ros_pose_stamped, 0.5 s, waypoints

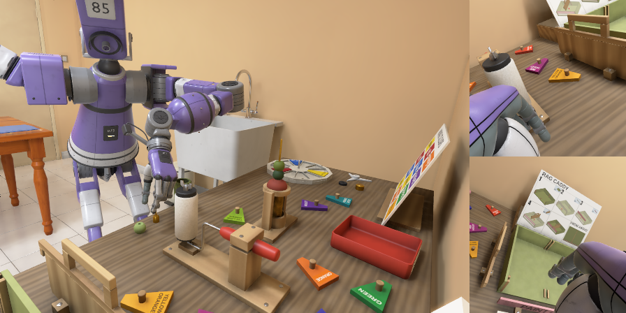R 486 -317 1144, 0 0 -100, 100 0 0, 96, tips 15 -12 123, 21 106 124, 4 106 125, -13 107 122. L 531 -2 835, 3 -31 -95, -100 -9 0, 26, tips 15 -18 124, 15 -75 125, 7 -43 74, -10 -40 66. Base. Camera 1154 -179 1144, -79 54 -27, 55 83 5
right_pose: {position: {x: 0.4857, y: -0.3168, z: 1.1440}, orientation: {x: -0.707, y: -0.707, z: 0.000, w: 0.000}}
right_gripper: {position: 0.0960}
right_thumb: {thumb_x: 0.0150, thumb_y: -0.0120, thumb_z: 0.1231}
right_index: {index_x: 0.0211, index_y: 0.1056, index_z: 0.1242}
right_middle: {middle_x: 0.0040, middle_y: 0.1063, middle_z: 0.1253}
right_ring: {ring_x: -0.0125, ring_y: 0.1067, ring_z: 0.1216}
left_pose: {position: {x: 0.5305, y: -0.0016, z: 0.8347}, orientation: {x: 0.729, y: -0.666, z: 0.114, w: 0.105}}
left_gripper: {position: 0.0261}
left_thumb: {thumb_x: 0.0149, thumb_y: -0.0180, thumb_z: 0.1245}
left_index: {index_x: 0.0153, index_y: -0.0750, index_z: 0.1253}
left_middle: {middle_x: 0.0066, middle_y: -0.0433, middle_z: 0.0744}
left_ring: {ring_x: -0.0098, ring_y: -0.0401, ring_z: 0.0658}
base: {forward: 0.0000, left: 0.0000, turn_left: 0.000}

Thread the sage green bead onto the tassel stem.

left_pose: {position: {x: 0.5292, y: -0.0254, z: 0.7778}, orientation: {x: 0.729, y: -0.666, z: 0.113, w: 0.105}}
left_gripper: {position: 0.0258}
left_thumb: {thumb_x: 0.0150, thumb_y: -0.0179, thumb_z: 0.1245}
left_middle: {middle_x: 0.0067, middle_y: -0.0433, middle_z: 0.0741}
left_ring: {ring_x: -0.0098, ring_y: -0.0401, ring_z: 0.0657}
base: {forward: 0.0000, left: 0.0001, turn_left: 0.000}
